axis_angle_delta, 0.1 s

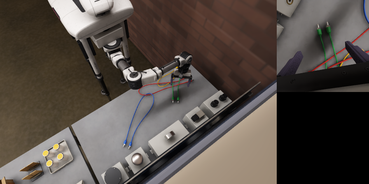R 686 276 130, 26 -22 -94, -66 -76 0, 110. Base. Camera 1042 -269 1177, -40 22 -89, 55 83 -5

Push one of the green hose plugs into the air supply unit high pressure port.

position: 0.6 -0.3 -0.6; gripper: 7.0
